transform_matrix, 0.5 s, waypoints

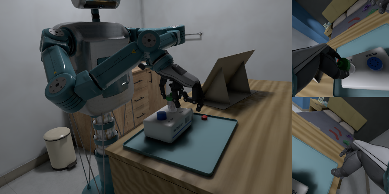R 582 -179 186, 1 13 -99, 99 -10 0, 35, tips 15 13 124, 15 81 125, 7 44 74. L 449 -7 149, 0 0 -100, -93 -37 0, 29, tips 15 -16 124, 15 -76 125, 6 -44 72. Base. Camera 783 -711 406, -53 79 -31, 84 53 -8
right matrix: 0.102 0.995 0.014 0.582 0.986 -0.103 0.130 -0.179 0.131 0.001 -0.991 0.186; gripper: 0.035; thumb: 0.015 0.013 0.124; index: 0.015 0.081 0.125; middle: 0.007 0.044 0.074
left matrix: 0.370 -0.929 0.002 0.449 -0.929 -0.370 -0.002 -0.007 0.003 -0.001 -1.000 0.149; gripper: 0.029; thumb: 0.015 -0.016 0.124; index: 0.015 -0.076 0.125; middle: 0.006 -0.044 0.072
base: 0.000 0.000 0.000

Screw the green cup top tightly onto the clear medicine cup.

right index: 0.014 0.081 0.125
left matrix: -0.149 -0.989 0.001 0.449 -0.989 0.149 -0.002 -0.008 0.002 -0.002 -1.000 0.149; gripper: 0.013; thumb: 0.017 -0.043 0.118; index: 0.018 -0.049 0.118; middle: 0.006 -0.044 0.066
